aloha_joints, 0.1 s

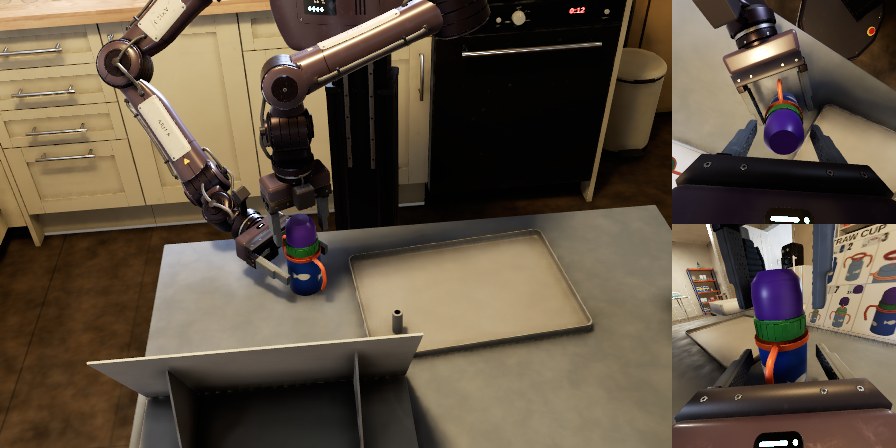R joints 44 43 -99 86 28 21 -124, 507 -15 57, 50 86 -9, 87 -50 0, 90. L joints 99 4 -111 77 -72 12 20, 508 -13 134, 1 1 -100, -60 80 0, 76. Torso joints 781. Base. Camera 1483 273 974, -75 -17 -63, -18 98 -5
[1.724, 0.075, -1.942, 1.342, -1.255, 0.216, 0.343, 0.69, 0.761, 0.759, -1.733, 1.501, 0.492, 0.363, -2.157, 0.82, 0.781, 0.000, 0.000, 0.000]

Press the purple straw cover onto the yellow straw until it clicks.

[1.725, 0.074, -1.942, 1.338, -1.256, 0.219, 0.341, 0.69, 0.762, 0.759, -1.733, 1.502, 0.491, 0.362, -2.157, 0.82, 0.781, 0.000, 0.000, 0.000]
